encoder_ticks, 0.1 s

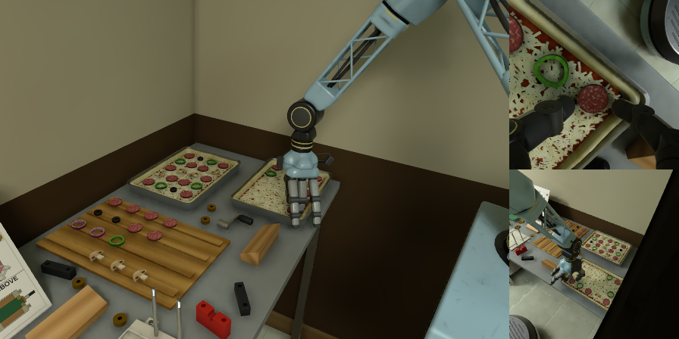R joints 49 52 30 109 -45 33 -127, 613 -259 930, -2 2 -100, -75 66 3, 40, tips 0 -34 176, 30 112 166, 0 30 178, -30 113 166. Torso joints 667. Camera 175 573 1515, 51 -72 -46, -79 -61 8
2602,2643,2387,3291,1531,2422,604,40,0,-34,176,30,112,166,0,30,178,-30,113,166,667

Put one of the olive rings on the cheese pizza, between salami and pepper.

2603,2641,2389,3291,1532,2424,603,44,0,-35,176,30,120,160,0,33,178,-30,121,160,667
